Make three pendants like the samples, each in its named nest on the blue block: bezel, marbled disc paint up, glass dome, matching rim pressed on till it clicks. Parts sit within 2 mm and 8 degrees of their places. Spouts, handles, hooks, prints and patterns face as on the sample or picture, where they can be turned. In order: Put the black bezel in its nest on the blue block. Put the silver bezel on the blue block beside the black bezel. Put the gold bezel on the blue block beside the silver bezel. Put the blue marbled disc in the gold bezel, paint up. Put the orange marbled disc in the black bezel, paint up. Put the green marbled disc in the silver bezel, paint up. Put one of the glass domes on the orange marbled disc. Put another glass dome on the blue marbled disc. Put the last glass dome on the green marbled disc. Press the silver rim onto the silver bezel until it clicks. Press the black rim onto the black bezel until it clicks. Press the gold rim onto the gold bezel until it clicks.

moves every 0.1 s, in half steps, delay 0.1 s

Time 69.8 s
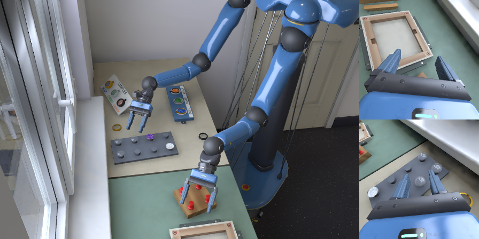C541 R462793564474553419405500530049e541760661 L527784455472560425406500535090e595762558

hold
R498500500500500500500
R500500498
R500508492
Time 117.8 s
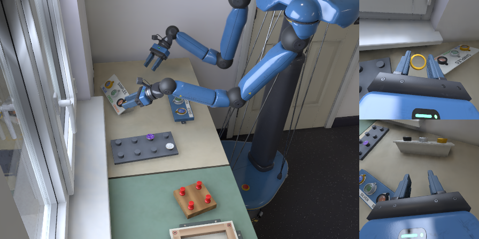C541 R472784679449560439424500564045e575776695 L453777594416553513515500599043e577762591

L595530539500512500500
L597530540500512500500
L597530540500512500500
L597530540500512500500
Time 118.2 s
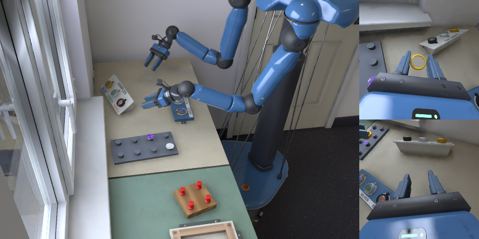C541 R472784679449560439424500564045e575776695 L474783603418553520523500597043e597771593

L597530540500514500500
L597528538500514500500
L595528537500512500500
L595528537502512500500
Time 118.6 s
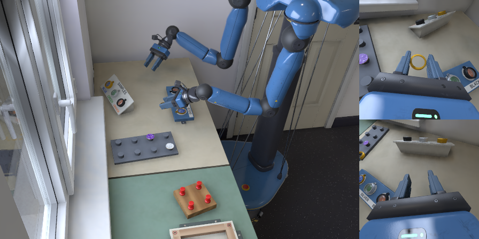C541 R472784679449560439424500564045e575776695 L496789611420553527532500595043e618776595

L591528535502510500500
L571522529500508500500
L547514520500506500500
L522506509500504500500
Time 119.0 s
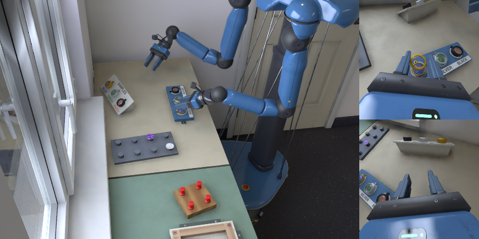C541 R472784679448560439424500564045e575776695 L513794618422553533539500592043e637776594

hold
hold
L500500500
hold
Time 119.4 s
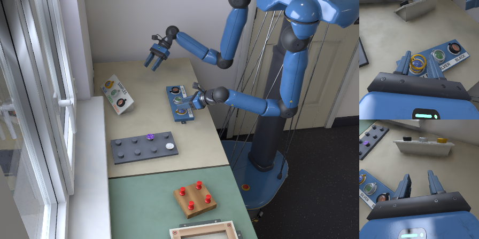C541 R472784679448560439424500564045e575776695 L515795618422553534540500592043e639776594

hold
L500512500
L500524498
L500528498
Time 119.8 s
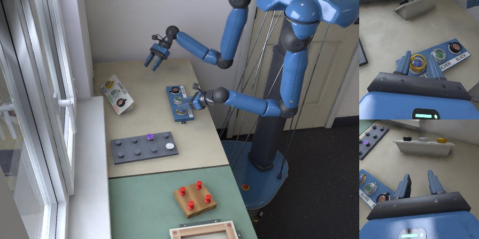C541 R472784679448560439424500564045e575776695 L515797618422553533540500592043e640776594

L500524500
L502522500
L502520500
L502526500
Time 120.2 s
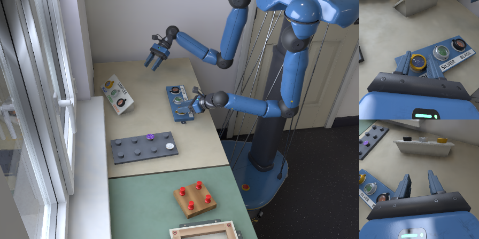C541 R472784679448560439424500564045e575776695 L515801618422552534540500592043e640776594

L502532500
L502532498
hold
hold
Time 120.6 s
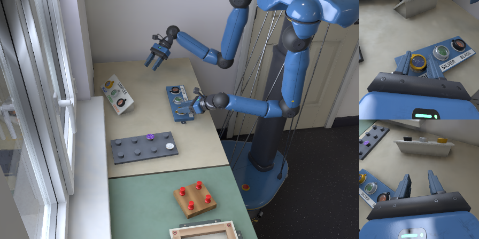C541 R473783679448560439424500564045e575776695 L515801618420550534540501592043e641775594

hold
L502526500
L502518500
L500512500
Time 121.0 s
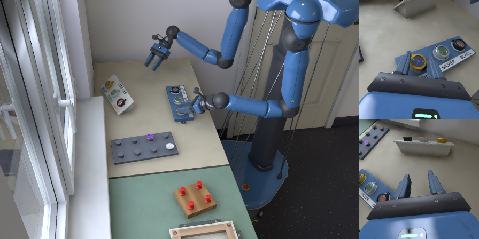C541 R473784679448560439424500564045e575776695 L515801618420550534539501592043e641775594

L500504500498500494510
hold
hold
hold
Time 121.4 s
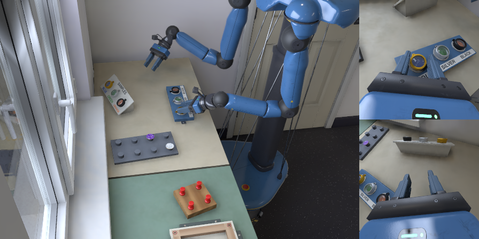C541 R472784679448560439424500564045e575776695 L515802618422553534540500592052e641776594

hold
hold
L502478500
L504456498500500500537
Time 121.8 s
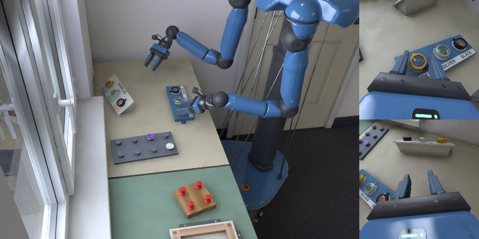C541 R472784679448560439424500564045e575776695 L515801618422553533540500592053e640776594

L520434491
L541420481
L555418476
L561424474
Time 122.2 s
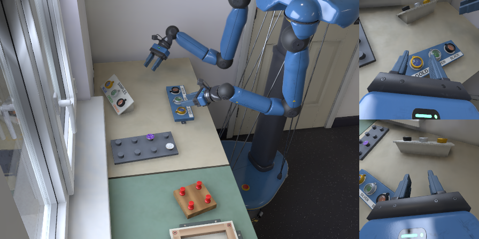C541 R472784679449560439424500564045e575776695 L521786615422553533539500592059e643775594

L549442478
L533460485
L516480495
L504494498
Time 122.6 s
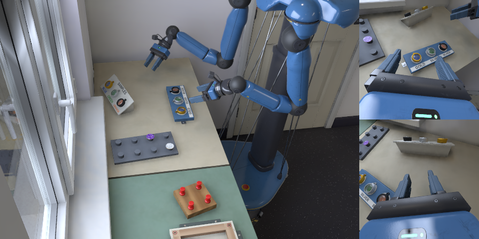C541 R472784679448560439424500564045e575776695 L531774611422553533539500592090e650774596

hold
hold
hold
hold
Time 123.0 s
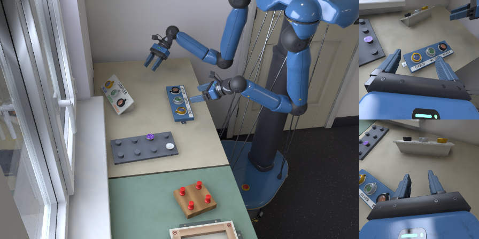C541 R472784679448560439424500564045e575776695 L531774611422553533540500592090e651773596

hold
hold
hold
hold
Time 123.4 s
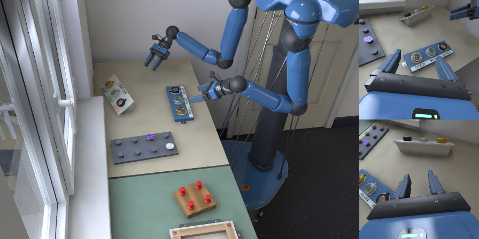C541 R472784679448560439424500564045e575776695 L531774611422553533540500592090e651773596

hold
hold
hold
hold
